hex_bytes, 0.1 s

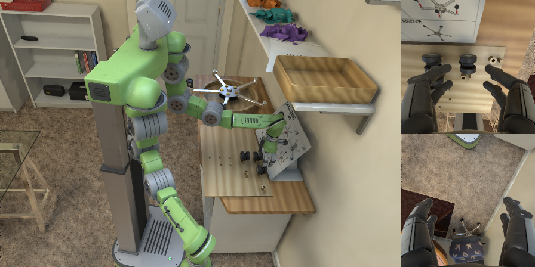R 49 1003 399, 0 100 0, 93 0 37, 126, tips 18 -74 147, 18 74 147, -18 74 147, -18 -74 147. L 412 1053 1037, -1 100 0, 5 0 -100, 61, tips 19 39 146, 18 -39 146, -18 -39 147, -18 39 146. Base. Camera 1978, 5 65 76, 100 -7 0

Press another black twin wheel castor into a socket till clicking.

8058027FD800800800000800800800800800800800800800800800800804805852800800800825800800800800800800800800800800800800800800800
